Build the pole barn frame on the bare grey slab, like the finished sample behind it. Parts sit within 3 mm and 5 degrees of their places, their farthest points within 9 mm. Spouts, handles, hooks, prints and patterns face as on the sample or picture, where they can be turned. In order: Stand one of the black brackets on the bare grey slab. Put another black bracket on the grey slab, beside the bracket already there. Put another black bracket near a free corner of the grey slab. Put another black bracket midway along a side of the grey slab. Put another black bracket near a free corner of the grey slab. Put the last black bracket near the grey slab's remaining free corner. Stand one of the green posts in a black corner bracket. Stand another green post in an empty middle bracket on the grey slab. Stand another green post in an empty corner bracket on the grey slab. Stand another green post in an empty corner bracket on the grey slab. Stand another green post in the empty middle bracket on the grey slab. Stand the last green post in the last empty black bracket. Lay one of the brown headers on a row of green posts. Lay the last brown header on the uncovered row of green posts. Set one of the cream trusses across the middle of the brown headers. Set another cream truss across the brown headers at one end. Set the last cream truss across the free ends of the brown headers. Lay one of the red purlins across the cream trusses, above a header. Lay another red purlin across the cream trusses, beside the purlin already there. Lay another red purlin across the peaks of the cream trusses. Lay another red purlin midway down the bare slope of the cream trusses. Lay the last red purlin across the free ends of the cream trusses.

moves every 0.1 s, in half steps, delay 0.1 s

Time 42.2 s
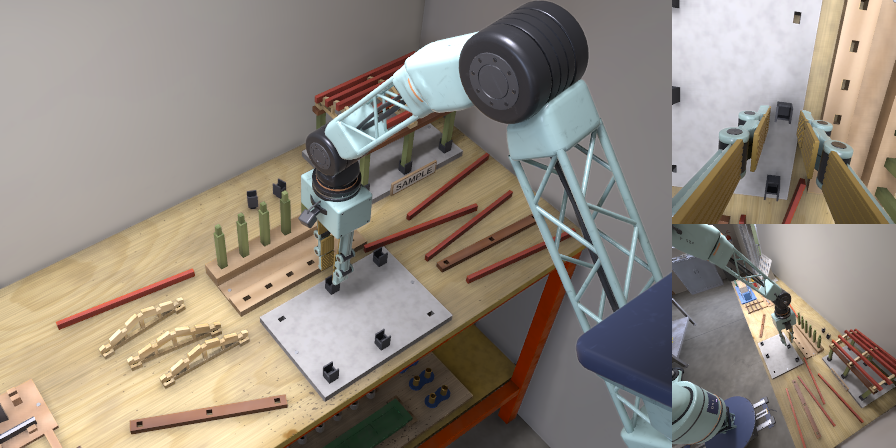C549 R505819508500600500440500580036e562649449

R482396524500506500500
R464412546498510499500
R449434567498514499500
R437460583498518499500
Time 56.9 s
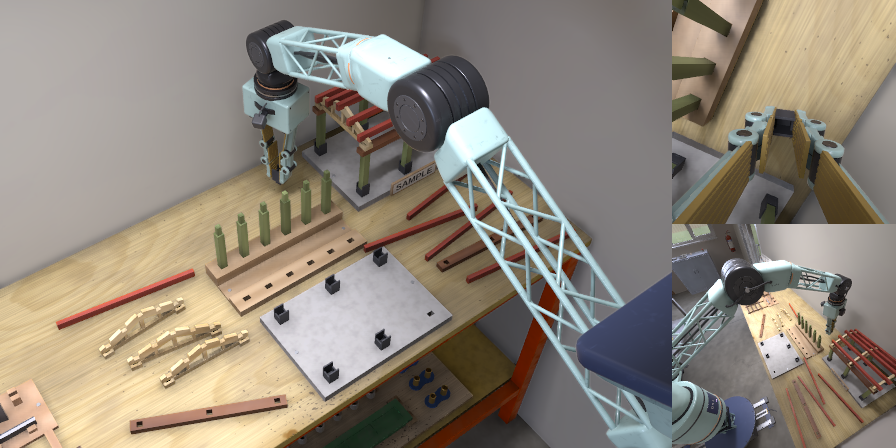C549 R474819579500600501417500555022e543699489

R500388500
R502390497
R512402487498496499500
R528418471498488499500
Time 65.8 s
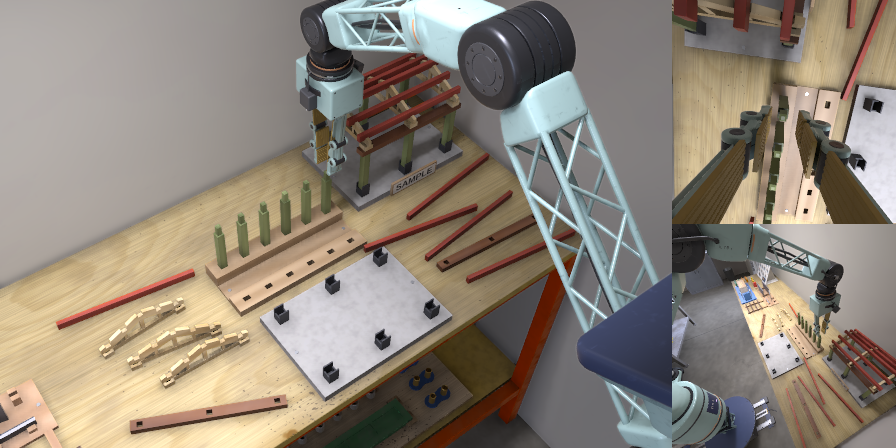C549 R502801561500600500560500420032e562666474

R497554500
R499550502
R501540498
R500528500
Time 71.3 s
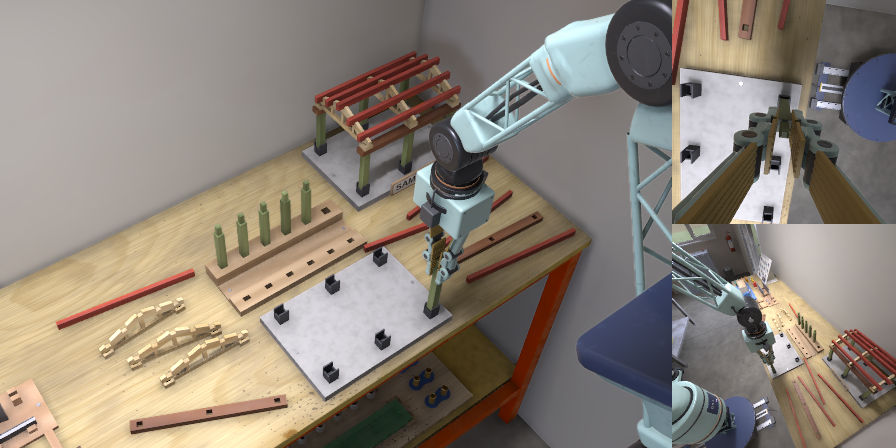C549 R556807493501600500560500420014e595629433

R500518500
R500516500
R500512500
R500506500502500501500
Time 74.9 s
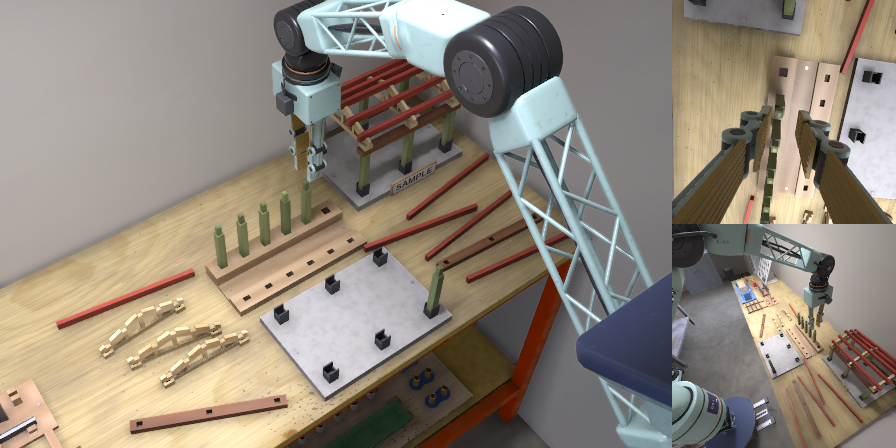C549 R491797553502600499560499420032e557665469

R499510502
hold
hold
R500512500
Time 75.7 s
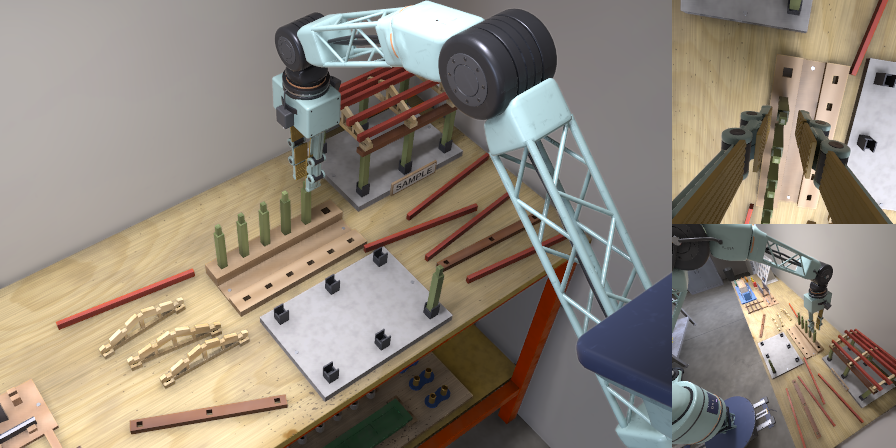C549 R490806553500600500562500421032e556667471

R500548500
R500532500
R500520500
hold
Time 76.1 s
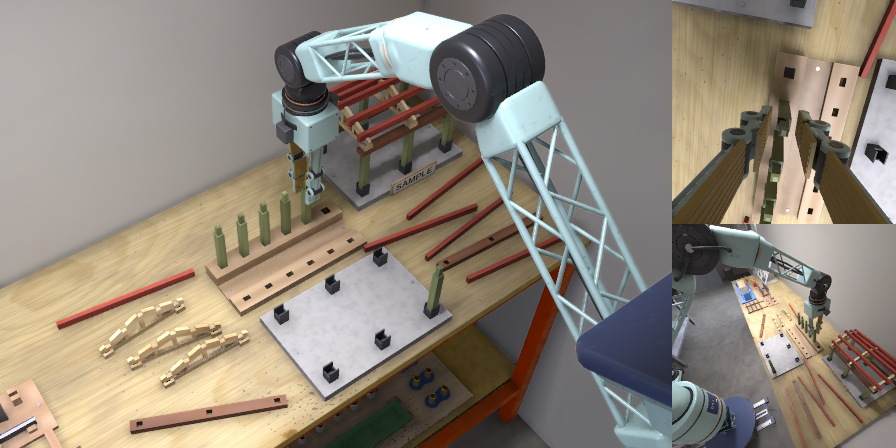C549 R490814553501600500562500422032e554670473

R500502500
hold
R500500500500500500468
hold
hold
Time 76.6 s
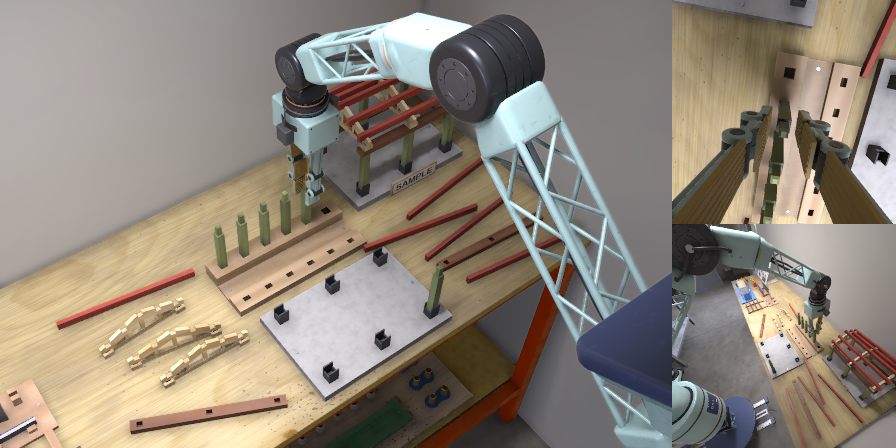C549 R490814553500600500562500422029e554670473

hold
hold
hold
hold
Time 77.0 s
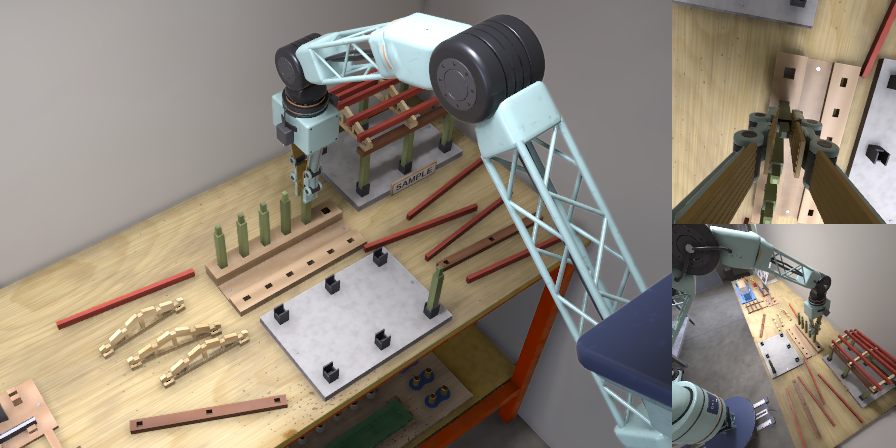C549 R490814553500600500562500422015e554670473

hold
R500486500
R500472500
R500452500
R502442497
R511436478
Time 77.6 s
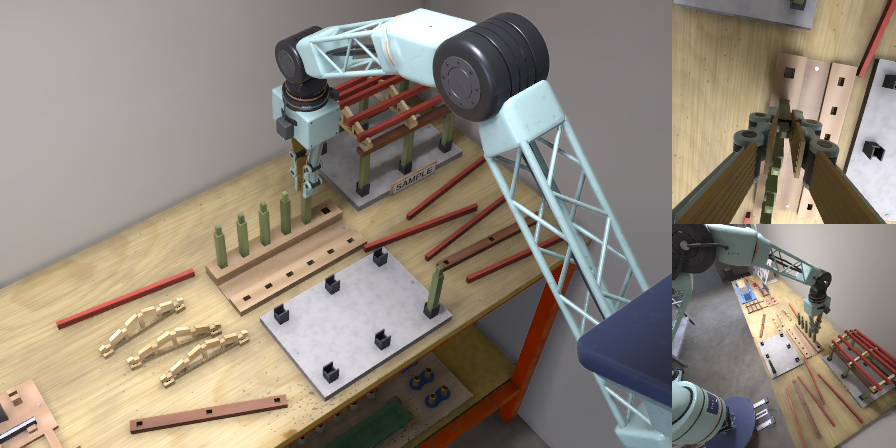C549 R490807553500600501562500422015e556667470

R521436458
R534448433
R543462417498502499500
R550478408
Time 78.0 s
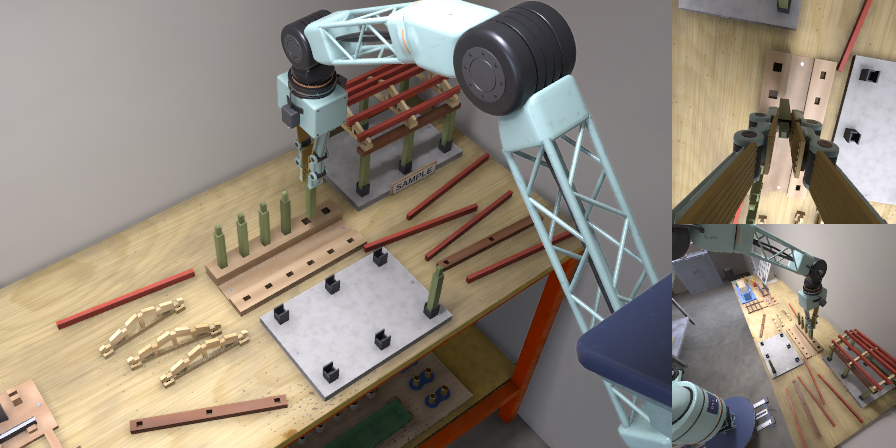C549 R495795542499600502562502422015e563653458

R549486405
R549492405
R548492404495502496500
R549492405
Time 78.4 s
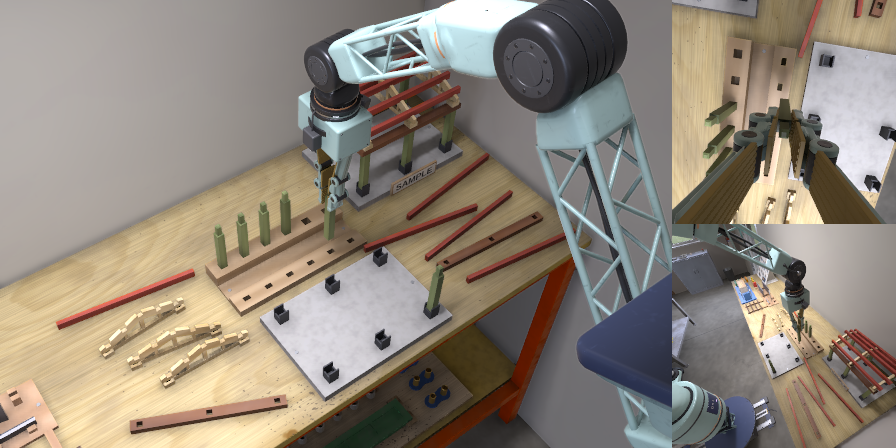C549 R506792523499600502561503421015e572641444

R549494405
R549494405
R549494402
R549496405
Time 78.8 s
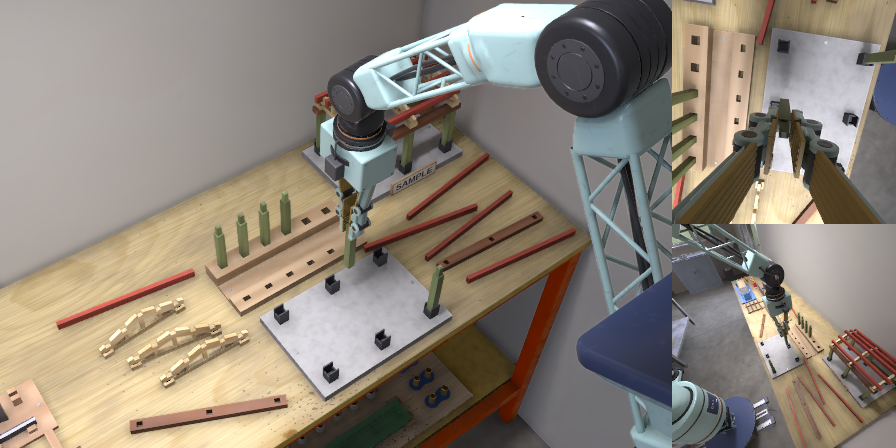C549 R516791503499600502561502421015e581632431

R549500405
R548508406494502498500
R545520411
R535534431
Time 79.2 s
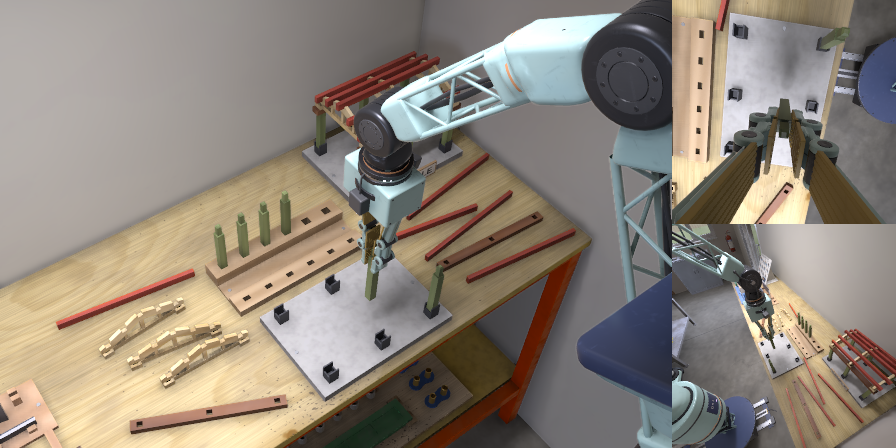C549 R526792483499600502560502420015e588626419

R524542453497500498500
R512538477
R504528491
R501512498
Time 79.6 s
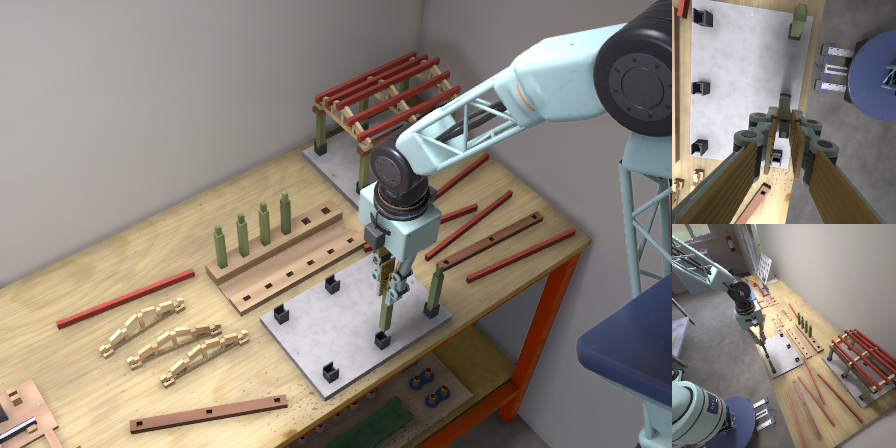C549 R531799474500600501560501420015e586626420

R500504500
hold
hold
R498504499
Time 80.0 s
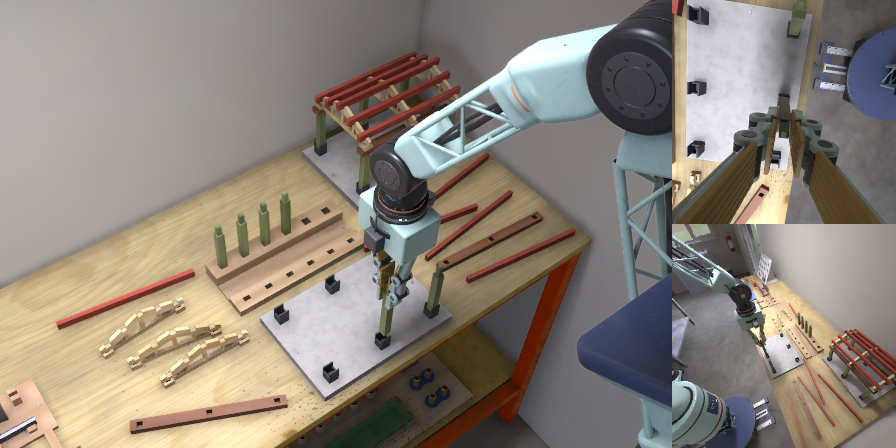C549 R531800474500600500560500420015e586626420

R497508500
R497510500
R500508500
R500508500
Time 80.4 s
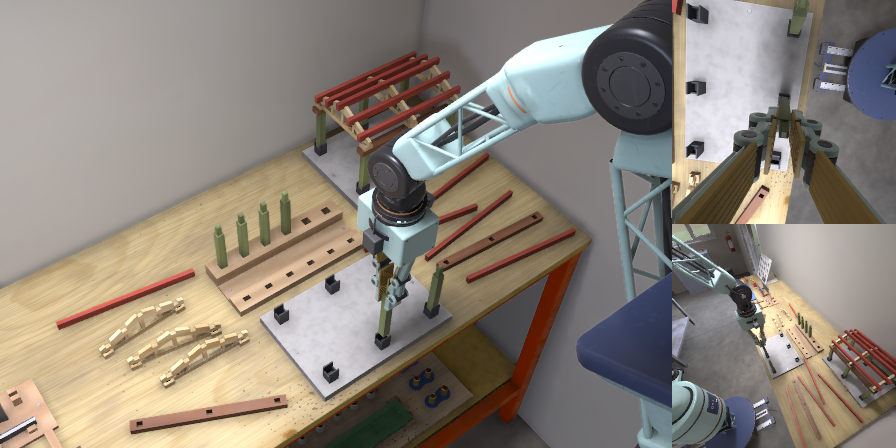C549 R530802474500600500560500420015e585627421

R500510500
R500514500
R500518500
R500520500
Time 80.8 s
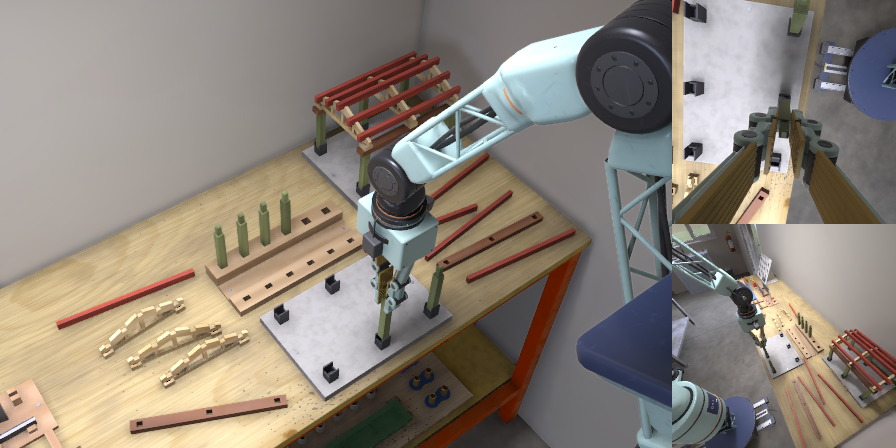C549 R530804474500600500560500420015e583628423

R500520500
R500518500
R500518500
R500516500
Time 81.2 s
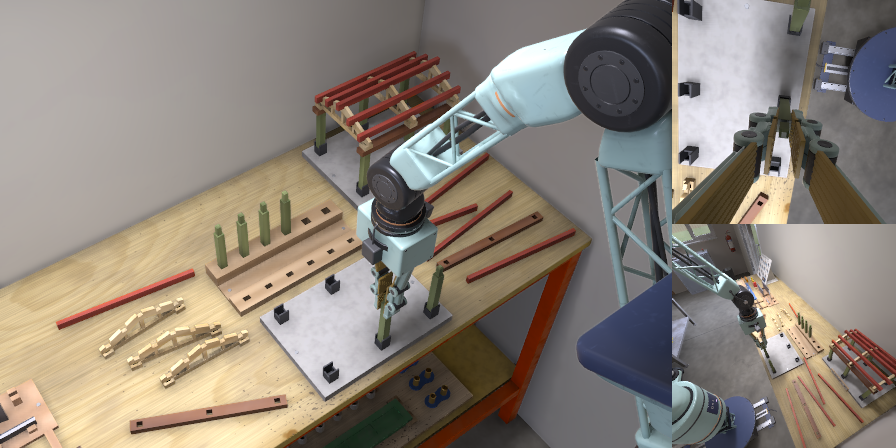C549 R530809474500600500560500420015e581630425

R500512500
R500506500
hold
hold
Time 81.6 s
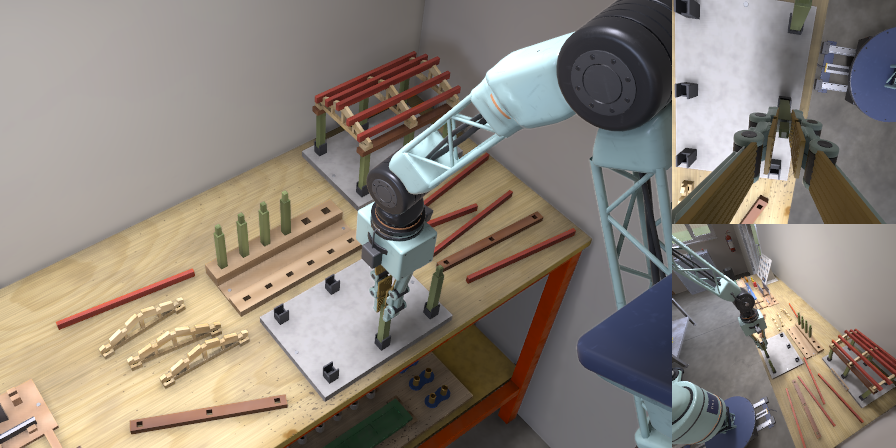C549 R530810474500600500560500420015e580630426

R500504500500500500514
hold
hold
hold
hold
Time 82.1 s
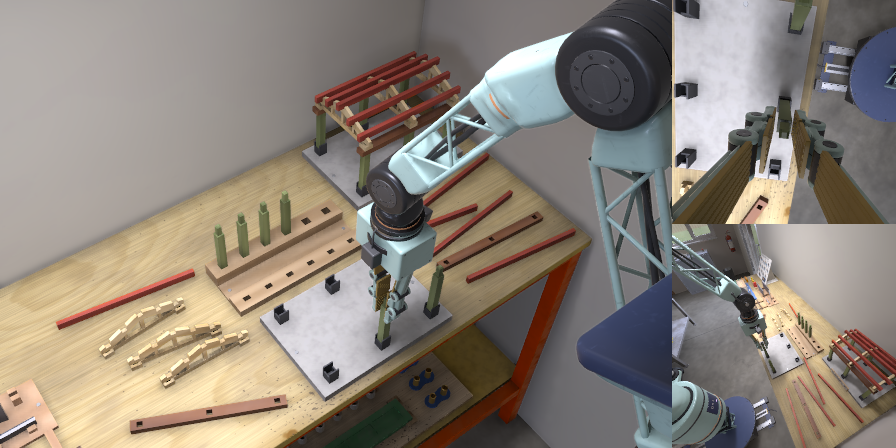C549 R530811474500600500560500420029e580630426

hold
R500492500
R500478500
R500460500
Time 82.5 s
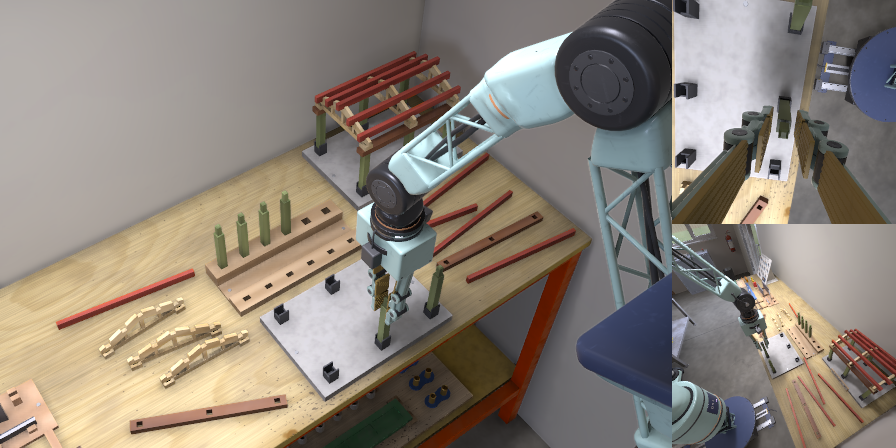C549 R530810474500600500560500420029e581630425

R500446500
R499438502
R493432507
R478438524498500499503
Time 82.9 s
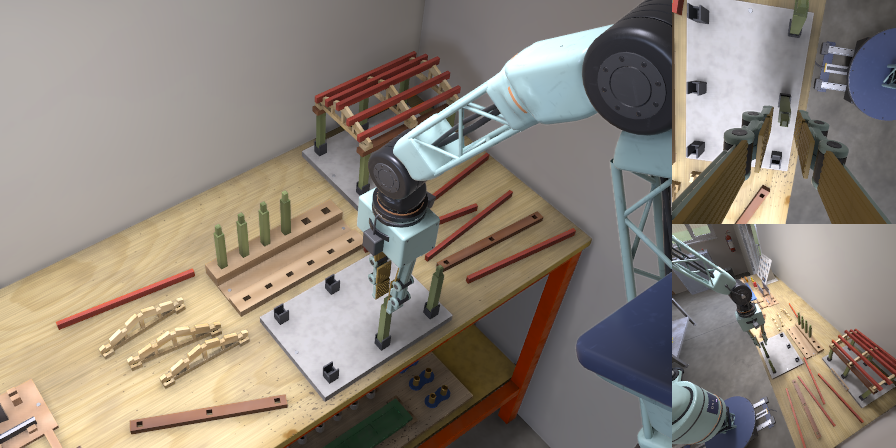C549 R530798474500600501560501420029e588625418

R454446546
R436462565
R426478575
R421492581
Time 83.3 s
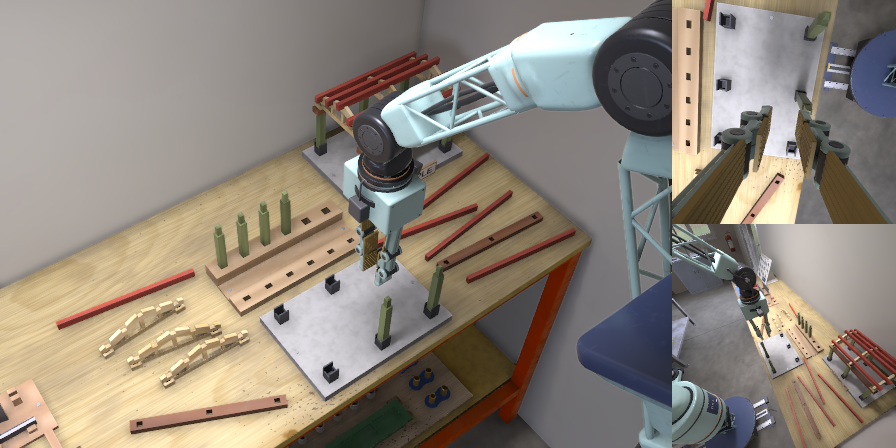C549 R520787484501600500560499420032e584628423

R417502583
R417504583
R419504582
R419504582
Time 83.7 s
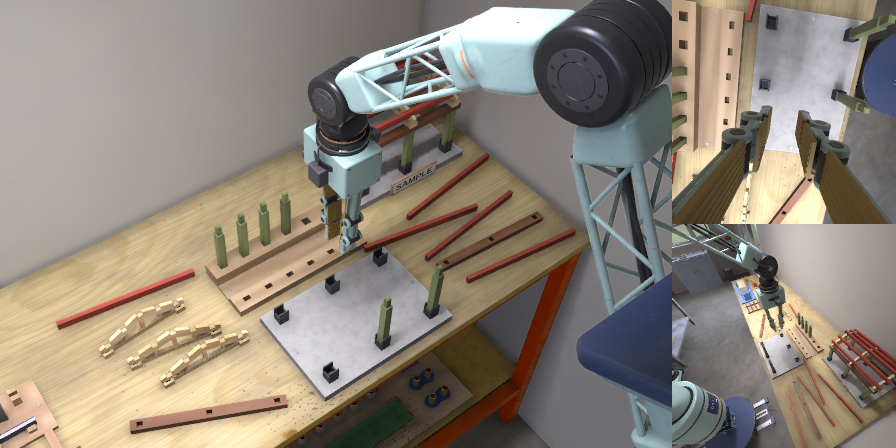C549 R504786501502600499560498420032e571637435

R417504583
R417504583
R419508582
R420514580
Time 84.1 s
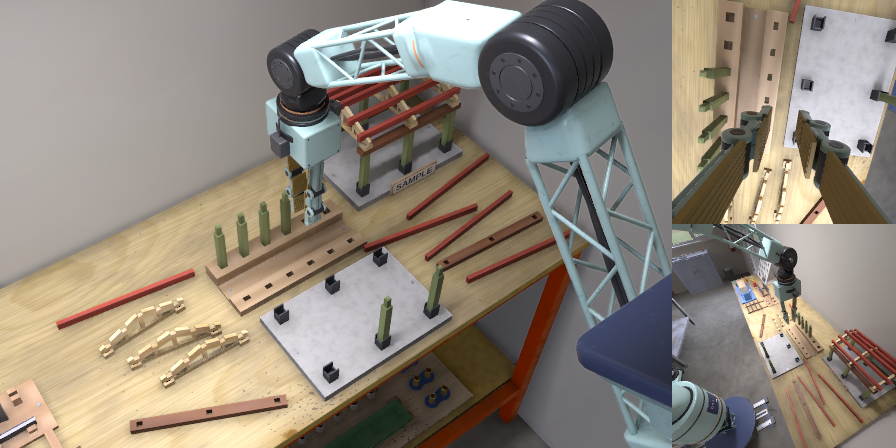C549 R487786518502600498560498420032e559649448

R420522580
R430534570
R447548553
R467550533
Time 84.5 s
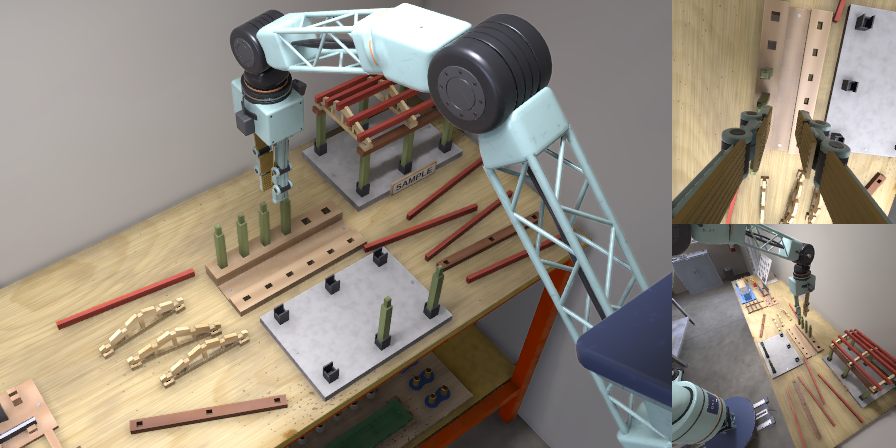C549 R472791533502600498560497420032e547664459

R484540515
R494524505
hold
hold
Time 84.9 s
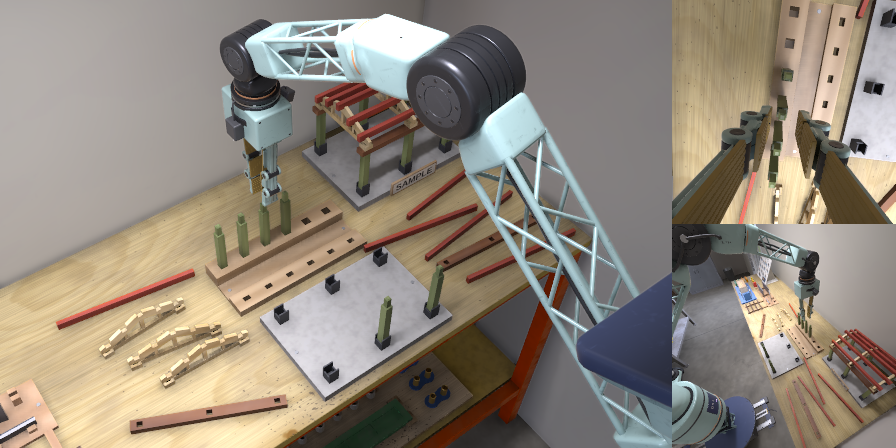C549 R469798537501600499560499420032e545667461

hold
hold
R498512499
R498524499
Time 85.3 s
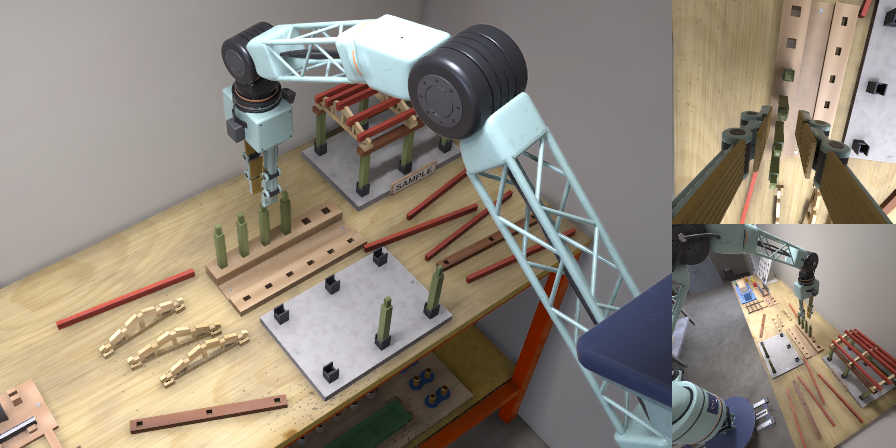C549 R469798537500600500560500420032e545667461

R497544500
R499554502
R499556502
R500546500
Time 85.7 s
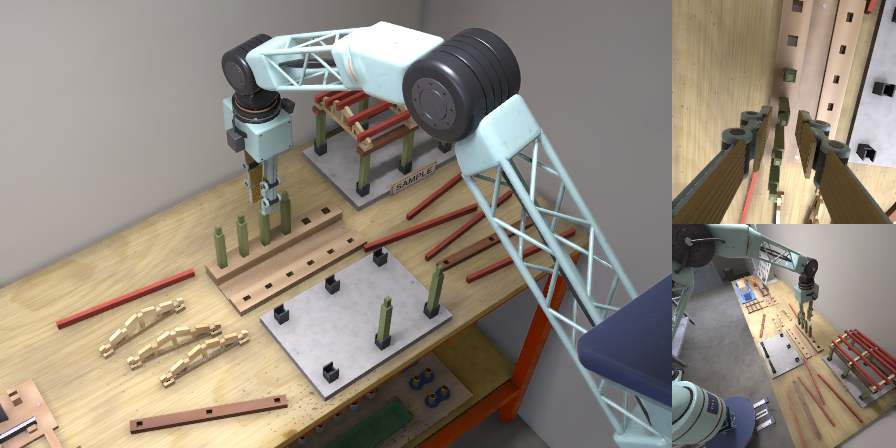C549 R468808537501600500560499420032e543671463

R500530500
R501520498
hold
hold
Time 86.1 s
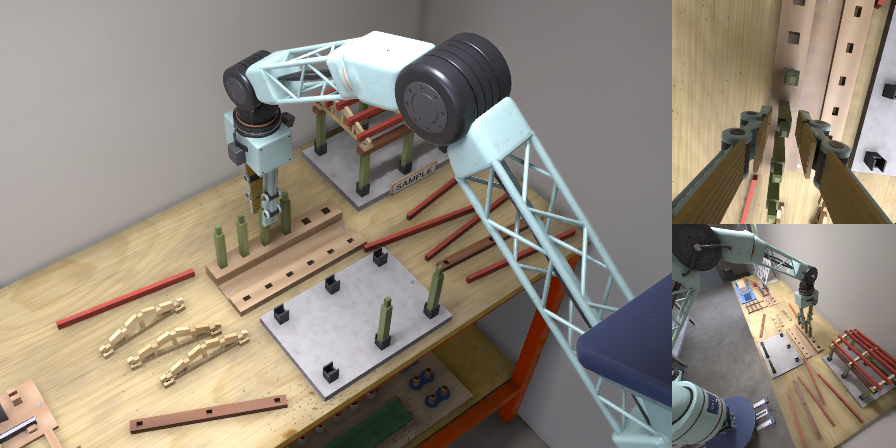C549 R469814537501600500560500420032e542672464

hold
R500500500500500500468
hold
hold
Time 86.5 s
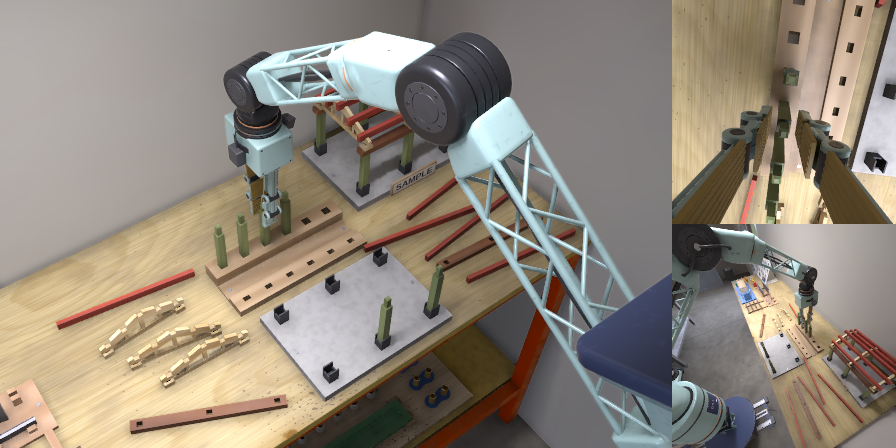C549 R469814537501600500560500420027e542672464

hold
hold
hold
hold
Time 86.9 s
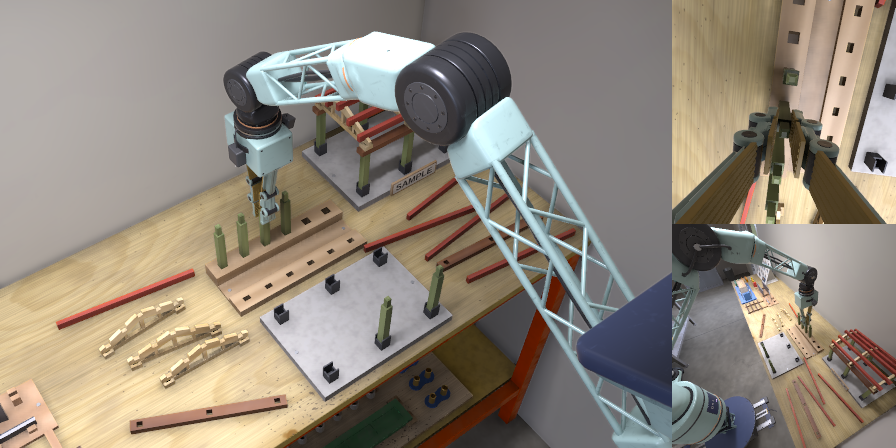C549 R469814537501600500560500420014e542672464

hold
R500486500
R500472500
R500452500
R501442496
R509434477500500500500
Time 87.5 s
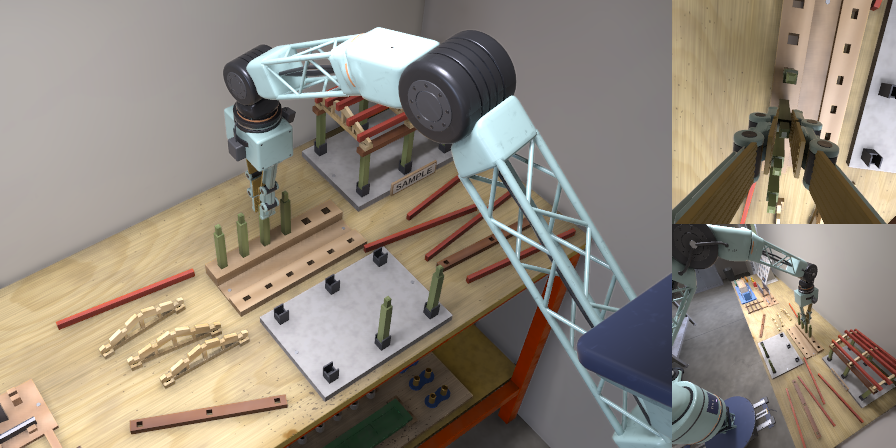C549 R469807537500600500560500420014e544669462

R519436457
R530448431
R539462415
R545478404
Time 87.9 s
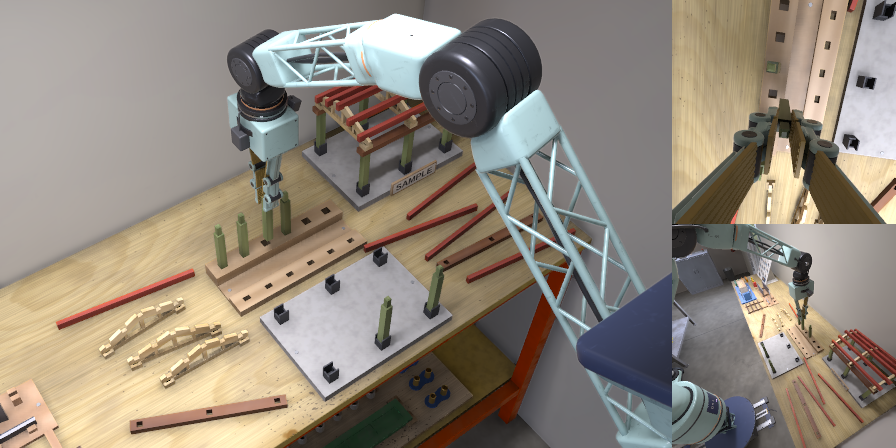C549 R473795526499600501560502420014e552655450

R544488401
R543492400
R544492401
R544494401
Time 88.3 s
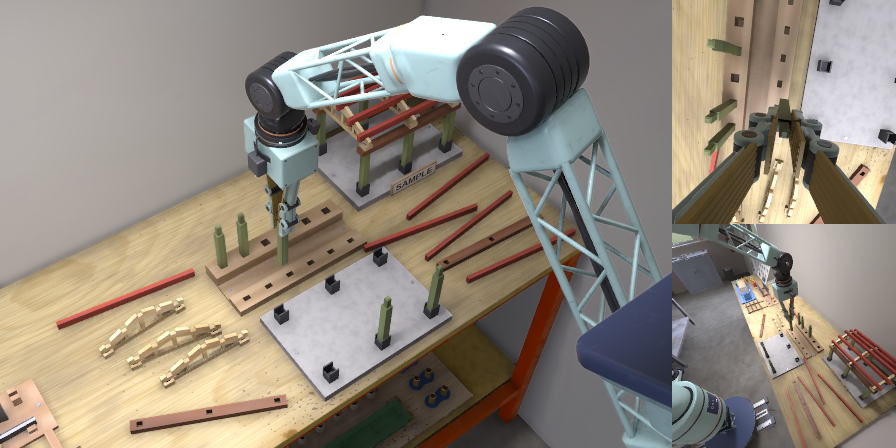C549 R482792505499600502560502420014e560643437

R544496401
R544494401
R544494401
R544496401
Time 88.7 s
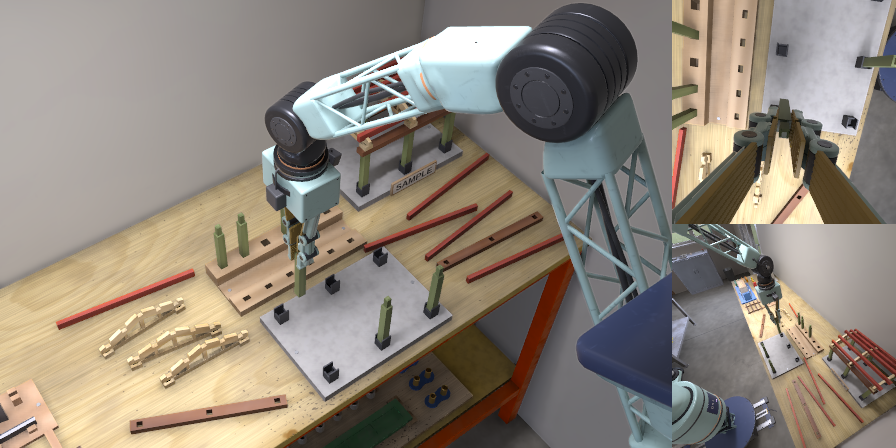C549 R492791484499600502560502420014e568634424

R544500401
R545508404
R540518411
R532534429
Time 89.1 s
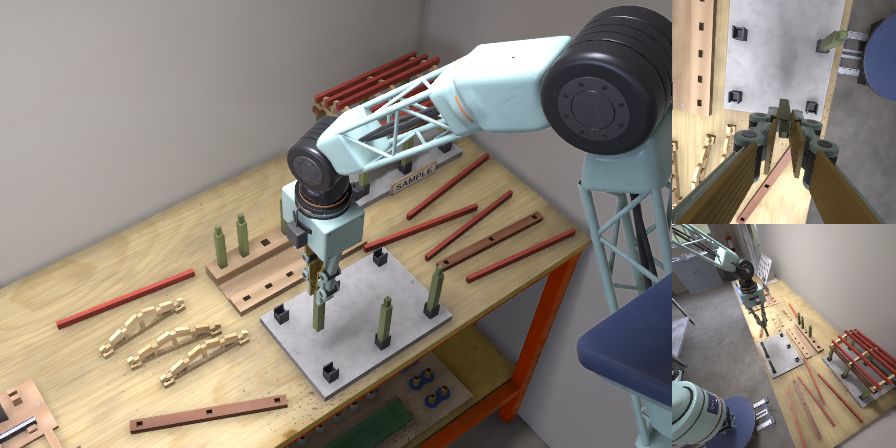C549 R501792464499600502560502420014e576628413

R522544449
R510540475
R504526491
R501512498
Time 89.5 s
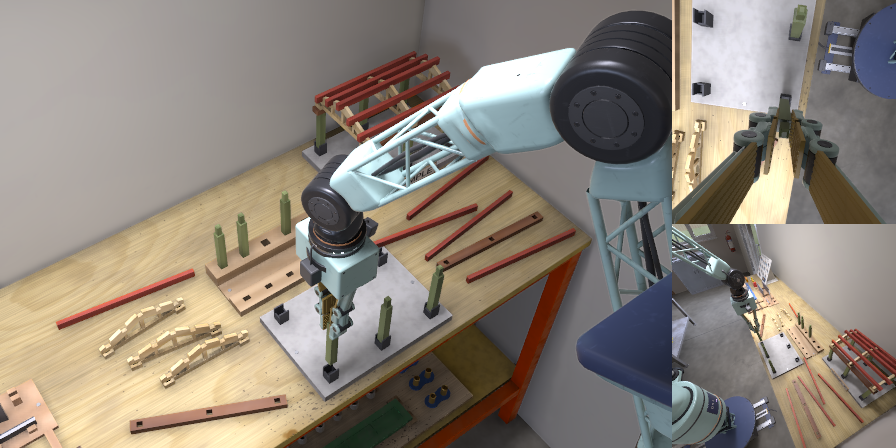C549 R505799455500600501560501420014e573629412

hold
hold
hold
R497508500
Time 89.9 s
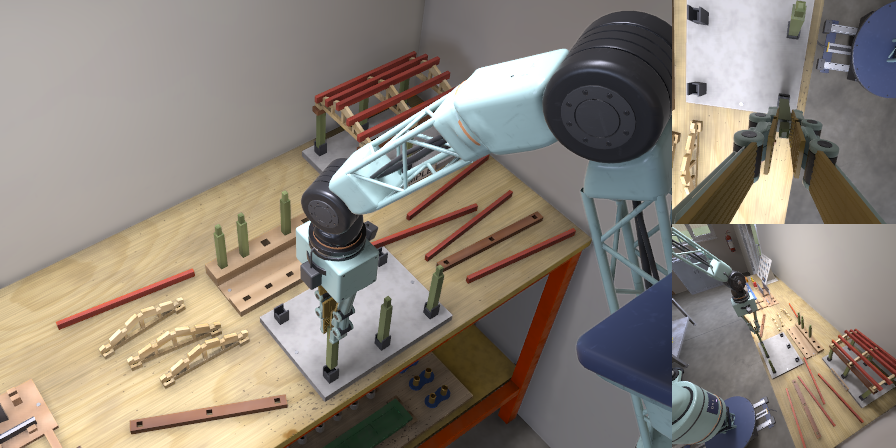C549 R505800455500600500560500420014e573629412

R497514500
R497516500
R500512500
R500514500
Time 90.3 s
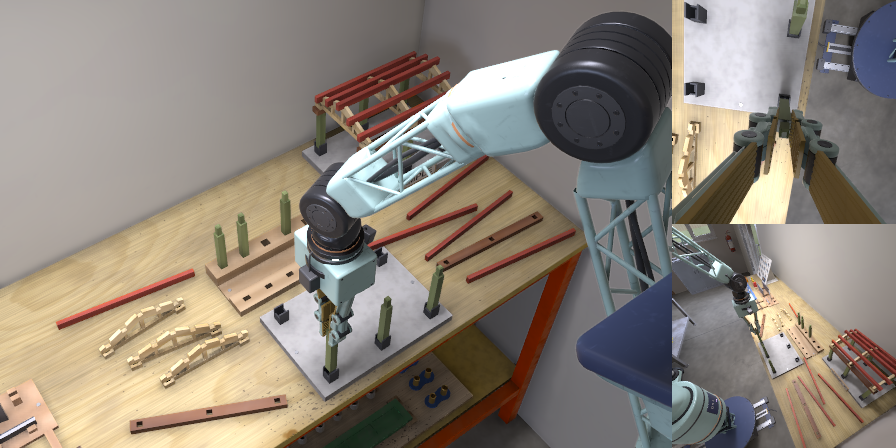C549 R505803455501600500560500420014e571630414

R500516500
R500520500
R501520498
R500520500
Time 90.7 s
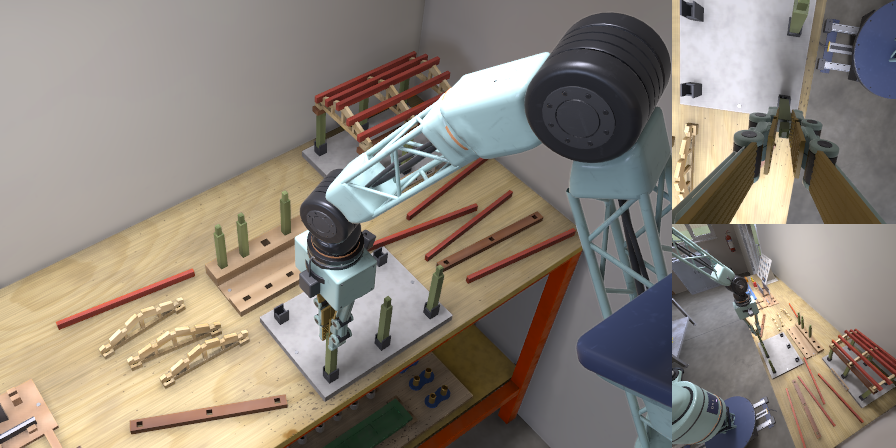C549 R505807455500600500560500420014e568632415

R500518500
R500516500
R500512500
hold
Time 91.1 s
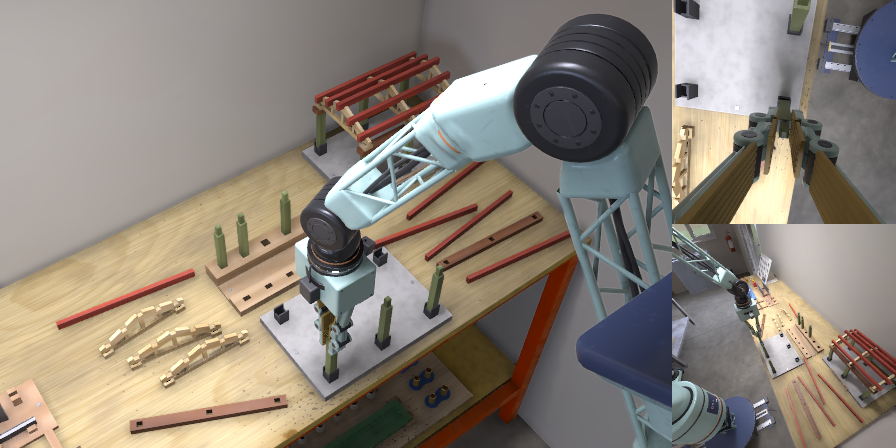C549 R505810455500600500560500420014e567633416

hold
R500508500500500500514
hold
hold
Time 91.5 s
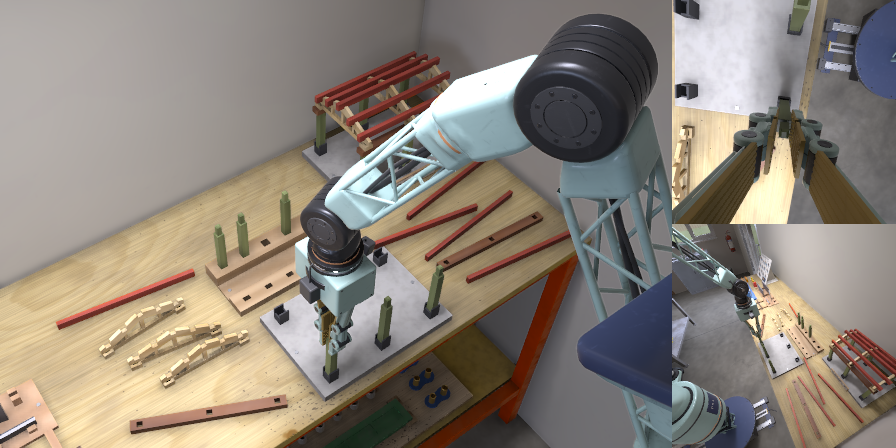C549 R505810455500600500560500420021e566633416

hold
R500498500
hold
R500492500
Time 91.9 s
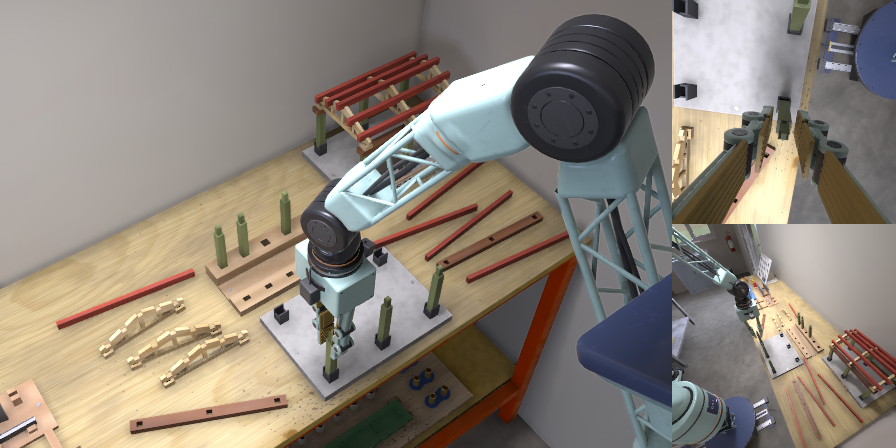C549 R505811455500600500560500420029e566633417

R500478500
R500460500
R500446500
R498436503
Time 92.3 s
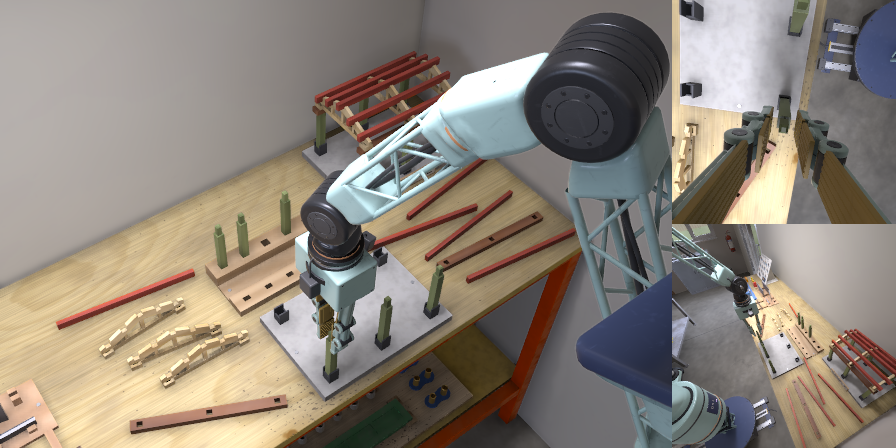C549 R505803455500600500560500420029e571630414

R496432509
R484436525500500500503
R467446553
R450462575
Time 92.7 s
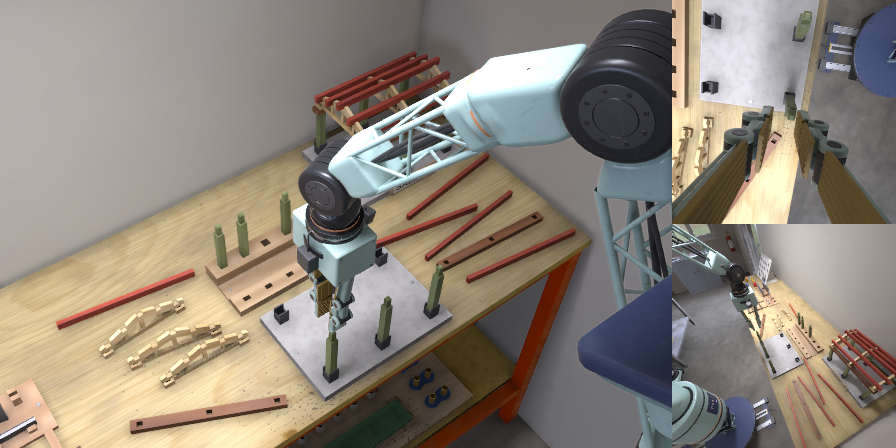C549 R501790460499600501560501420030e576628412

R441480591
R441492595
R438500599
R438502599
